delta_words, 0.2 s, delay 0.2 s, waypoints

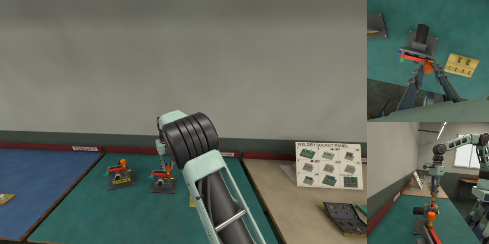R -89 542 521, 0 100 0, 90 0 44, 29. Base. Camera 769, 0 44 90, 100 0 0

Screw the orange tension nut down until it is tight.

R ccw 26 open 8 B500500500
